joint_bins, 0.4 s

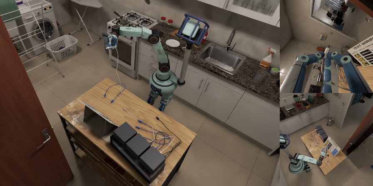R joints 50 14 72 93 84 95, 534 -220 650, 83 55 -4, -8 4 -100, 3, tips 0 -14 146, 7 5 145, -3 6 143. Torso joints 291. Base. Camera 1479 814 1574, -56 -41 -72, -64 77 6

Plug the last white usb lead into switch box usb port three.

116 122 151 129 142 109 33 128 128 128 128 128 128 128 128 128 128 128 128 128
